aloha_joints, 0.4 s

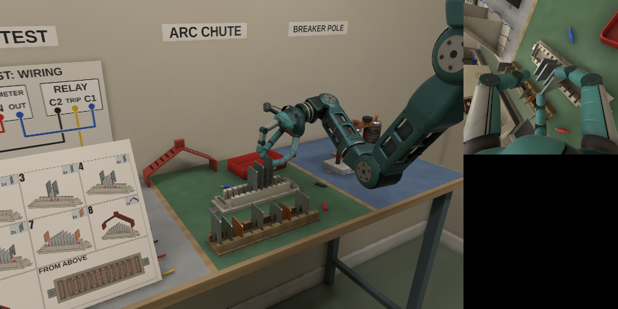R joints 32 24 97 90 -100 121, 516 -20 995, 27 65 -71, -28 -65 -71, 50, tips 0 -28 150, 31 18 152, -31 18 152. Torso joints 666. Base. Camera 41 744 1361, 57 -73 -38, -79 -62 -1
[0.550, 0.422, 1.691, 1.574, -1.745, 2.110, 0.34, 0.000, -0.028, 0.150, 0.031, 0.018, 0.152, -0.031, 0.018, 0.152, 0.666, 0.000, 0.000, 0.000]

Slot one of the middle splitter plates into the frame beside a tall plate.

[0.551, 0.414, 1.669, 1.569, -1.746, 2.080, 0.24, 0.000, -0.028, 0.149, 0.020, 0.012, 0.149, -0.020, 0.012, 0.149, 0.666, 0.000, 0.000, 0.000]
